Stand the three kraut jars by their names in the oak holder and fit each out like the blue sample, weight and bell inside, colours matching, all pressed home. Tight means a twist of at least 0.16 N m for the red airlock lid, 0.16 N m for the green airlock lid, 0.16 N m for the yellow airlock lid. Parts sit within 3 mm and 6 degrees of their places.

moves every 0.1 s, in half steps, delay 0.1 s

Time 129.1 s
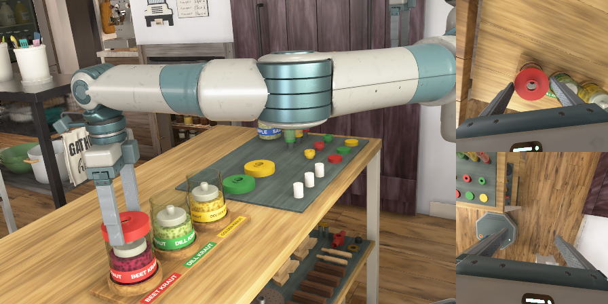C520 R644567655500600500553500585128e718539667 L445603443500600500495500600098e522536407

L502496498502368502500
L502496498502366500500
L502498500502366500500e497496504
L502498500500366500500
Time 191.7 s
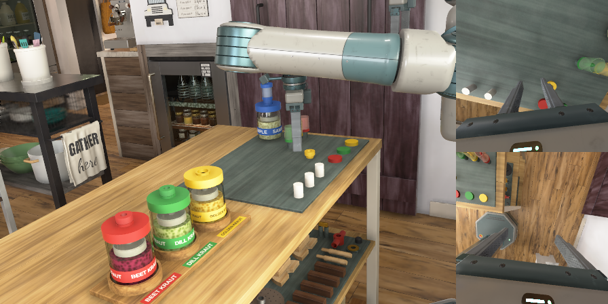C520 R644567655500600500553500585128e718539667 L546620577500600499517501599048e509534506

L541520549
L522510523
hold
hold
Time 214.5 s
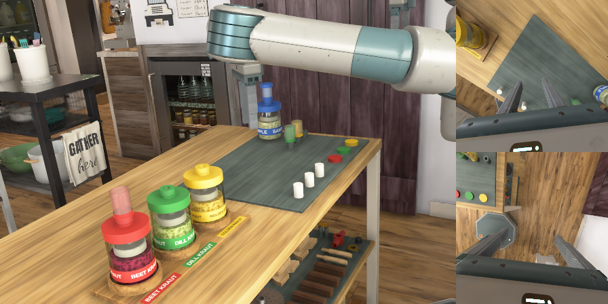C520 R644567655500600500553500585128e718539667 L512594562500600499477501597052e505523477

L579534631
L579534631
L579534633
L579534633e547520640
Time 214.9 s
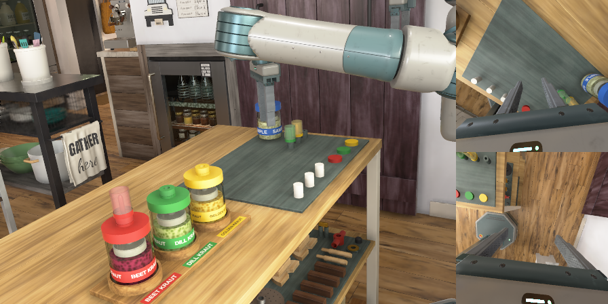C520 R644567655500600500553500585128e718539667 L526600584500600499477501597052e509526502

L579536631
L576536626
L564540605
L549540580
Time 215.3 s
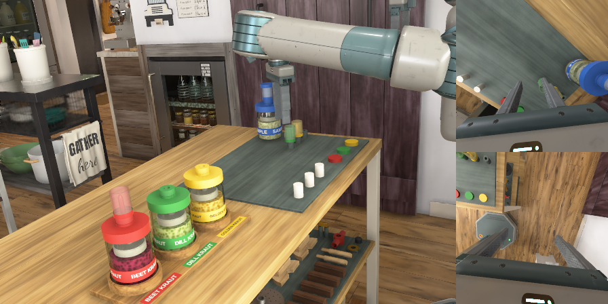C520 R644567655500600500553500585128e718539667 L538607606500600499477501597052e518530524

L527528546
hold
L503502505
hold
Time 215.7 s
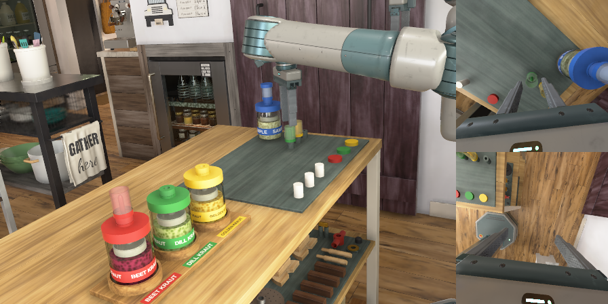C520 R644567655500600500553500585128e718539667 L542611612500600500477500597052e522533530

hold
hold
hold
hold
L499498494
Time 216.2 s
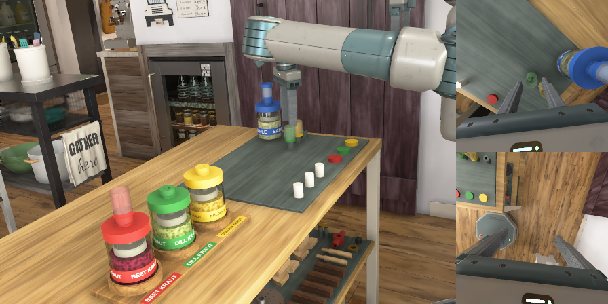C520 R644567655500600500553500585128e718539667 L542611612500600500477500597052e522533530

hold
hold
hold
hold
L501520496
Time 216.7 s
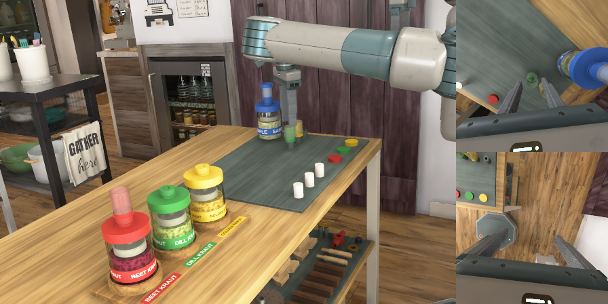C520 R644567655500600500553500585128e718539667 L542611612500600500477500597052e522533530

L501538496
L501544496
L500532498
L501518496
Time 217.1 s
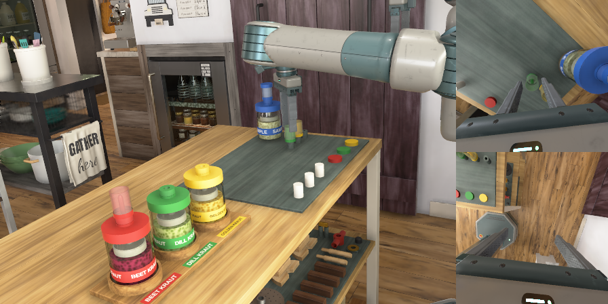C520 R644567655500600500553500585128e718539667 L542617612500600500477500597052e521536530

L501508496500500500472
hold
hold
hold
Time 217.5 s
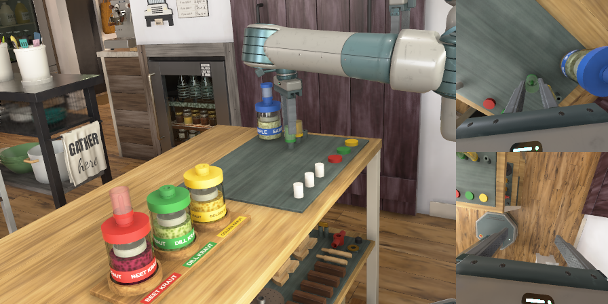C520 R644567655500600500553500585128e718539667 L542618612500600500477500597034e521537530

L498494498
L498468498
L497432495
L491390482
L483364464
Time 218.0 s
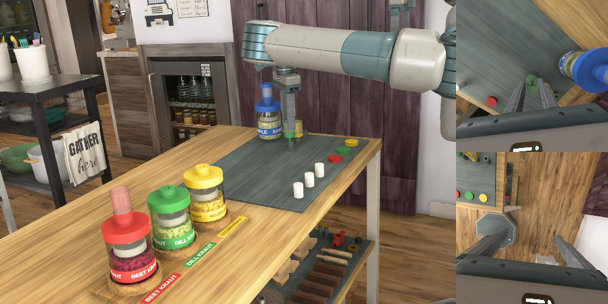C520 R644567655500600500553500585128e718539667 L541609611500600500477500597034e521532529

L468362436e479418434
L453378409e468426410
L436410383
L427440367
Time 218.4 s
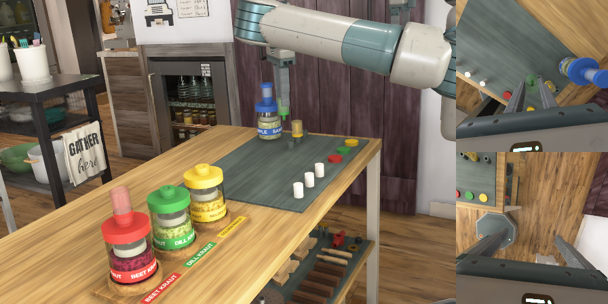C520 R644567655500600500553500585128e718539667 L534588598500600501477499597034e516519514

L421464357
L420478353
L419484350e464500356
L419486350e473502354
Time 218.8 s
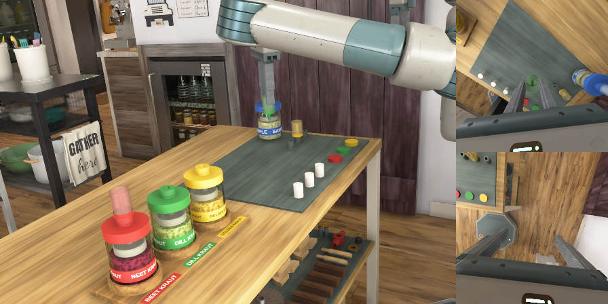C520 R644567655500600500553500585128e718539667 L520583574500600501477499597034e508518490

L419486350e481506353
L420486351e489510355
L420486351e497516356
L419486350e506514364
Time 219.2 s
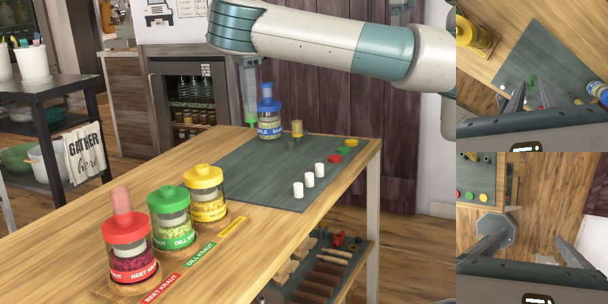C520 R644567655500600500553500585128e718539667 L506581549500600501477500597034e505519464

L419486350
L418486352
L420486351
L420486353e527520387
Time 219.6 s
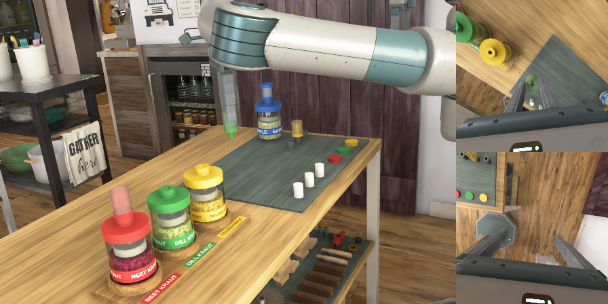C520 R644567655500600500553500585128e718539667 L492579525500600500477500597034e508522441

L420486351e532516396
L418486352
L418486352
L418488352
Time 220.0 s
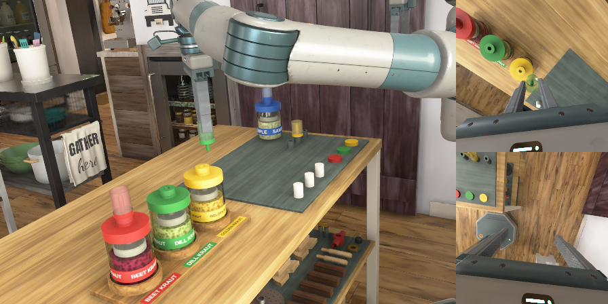C520 R644567655500600500553500585128e718539667 L478577500501600500477500597034e514526424

L420494353
L424502356e528518443
L435516378e523514456
L450528408e517514469
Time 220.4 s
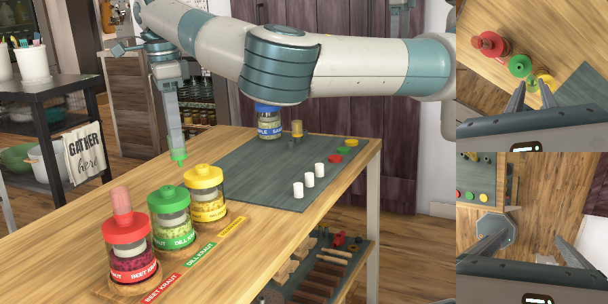C520 R644567655500600500553500585128e718539667 L465577476501600501477500597034e519529413

L471526445e508516483
Le504510493
hold
hold
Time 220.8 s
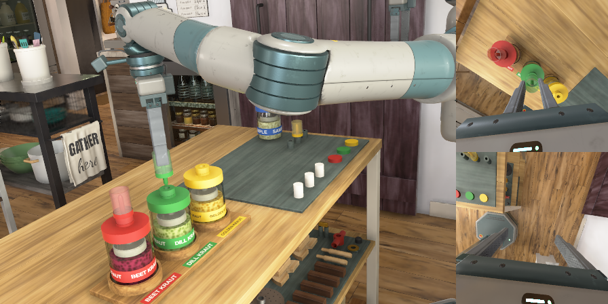C520 R644567655500600500553500585128e718539667 L461581469500600500477500597034e520531410

hold
hold
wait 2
L504498503
hold
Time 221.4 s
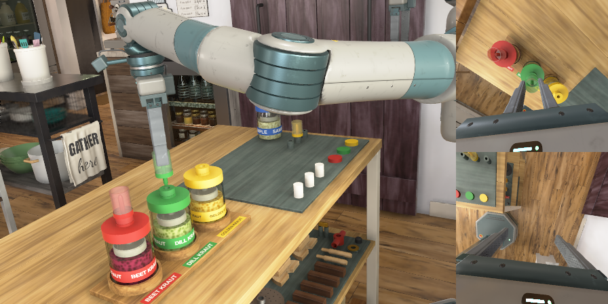C520 R644567655500600500553500585128e718539667 L461581469500600500477500597034e520531410

hold
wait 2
L502504500
L502512500
L502520498
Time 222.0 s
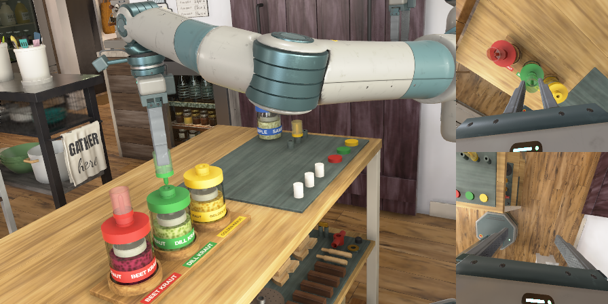C520 R644567655500600500553500585128e718539667 L462581470500600500477500597034e520531411

L502526498
L500528498
L500530498
L500532498
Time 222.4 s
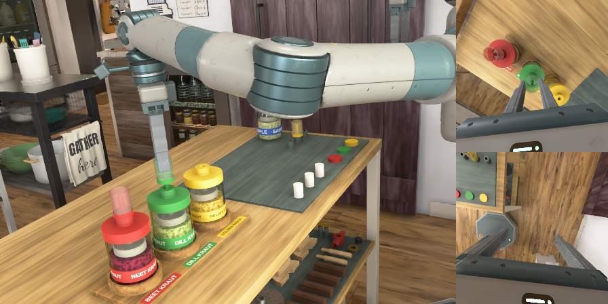C520 R644567655500600500553500585128e718539667 L461585469500600500477500597034e520533410

L500530498
L501528496
L499534494
L499536494
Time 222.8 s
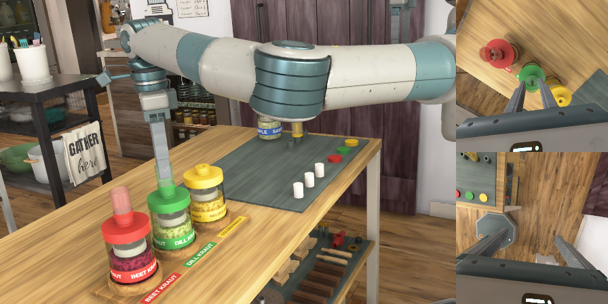C520 R644567655500600500553500585128e718539667 L461588469499600500477500597035e520534409

L499536494
L499538494500500498500
L499534496
L501522496
L500510498
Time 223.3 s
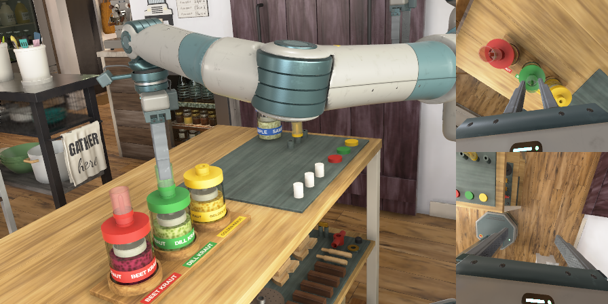C520 R644567655500600500553500585128e717539667 L461588469499600500477500597034e520534410

L502508498
hold
L502508498
hold
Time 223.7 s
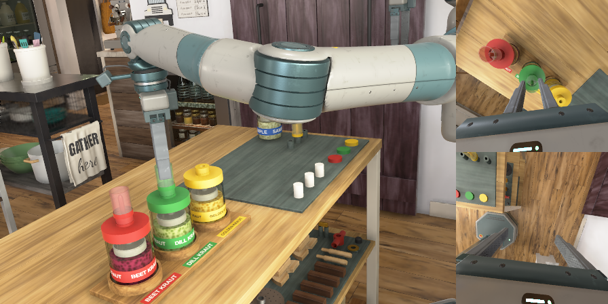C520 R644567655500600500553500585128e718539667 L461588469499600500477500597034e520534409

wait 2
L502502498
L502500498500500498515
L502498498
hold
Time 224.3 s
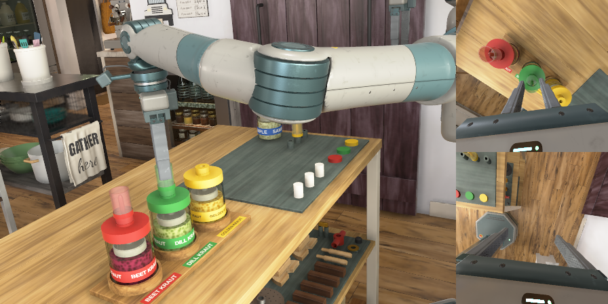C520 R644567655500600500553500585128e718539667 L461588470500600500477500597049e520534410

hold
L502490498
L502466500
L505438507
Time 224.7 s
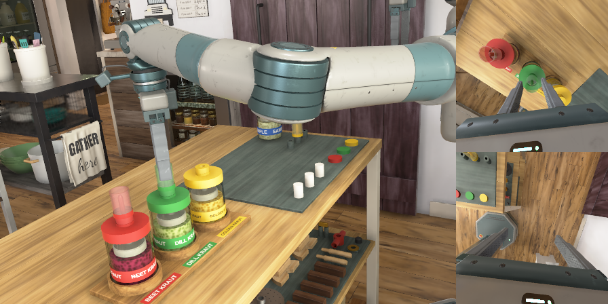C520 R644567655500600500553500585128e718539667 L462587469500600500477500597049e520534410

L520412533500504500500e491462525
L538406563500508500503e486454536
L559436598500514500500e481460545
L571478621500516500500e475474554
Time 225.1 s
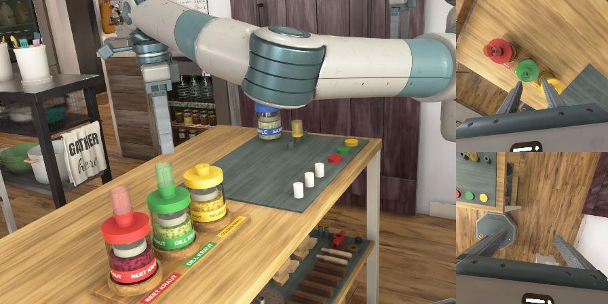C520 R644567655500600500553500585128e718539667 L466573478500600500481500598052e518527414

L579512633500520500500e472486557
L580528637500520500500e467490569
L582534637500520500500e466492575
L582534637502520498500e467490583
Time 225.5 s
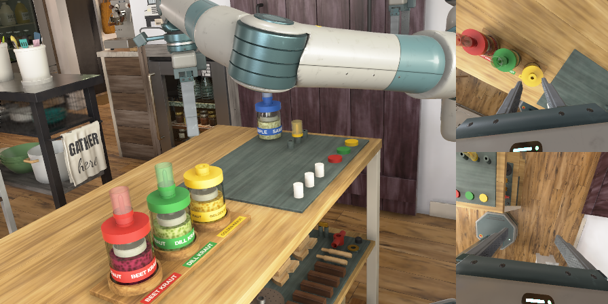C520 R644567655500600500553500585128e718539667 L479576501499600499492501600052e513525425

L582536635502522498500
L582536635502522498500
L580536637502522498500
L580534637502520498500
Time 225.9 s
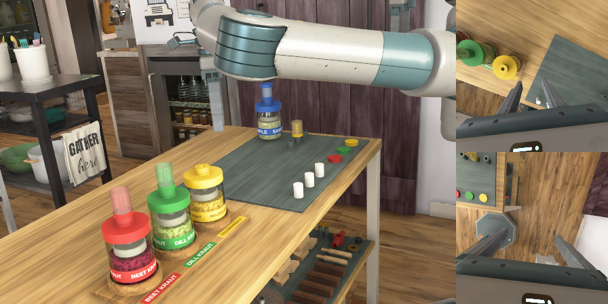C520 R644567655500600500553500585128e718539667 L493582525500600500505500600052e508524442

L580534637502520500500e477500624
L582534635502520500500e483498631
L580534635500522500500e490496637
L580534635500522498500
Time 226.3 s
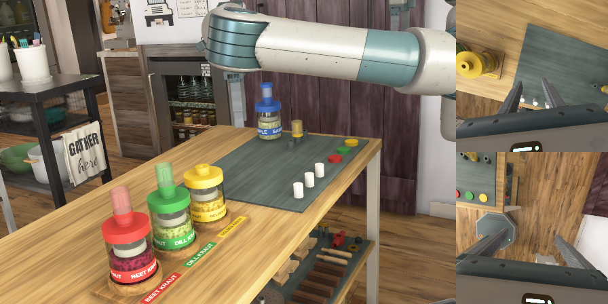C520 R644567655500600500553500585128e718539667 L506588548499600499517501599052e504523463

L580534635502520498500
L580534635502520500500
L580534635502520500500
L580534635502522500500e529516647
